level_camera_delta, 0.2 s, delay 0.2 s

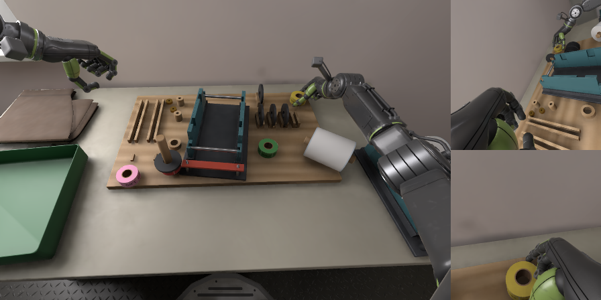R 276 507 652, -49 83 26, 47 0 88, 48, tips 15 3 125, 15 90 126, 6 44 74, -10 40 66, -22 39 60. L -305 325 468, 18 98 7, -69 18 -70, 11, tips 17 -28 106, 18 -66 107, 6 -43 74, -10 -40 66, -21 -39 59. Base. Head 0 52. Camera 545, 0 79 62, 100 0 0

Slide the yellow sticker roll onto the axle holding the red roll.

R500500500500500500490t500507500i500494500m500500501r500500501l500500500 L500500500500500500501t500501500i500499500m500500500r500500500l500500500 B500500500
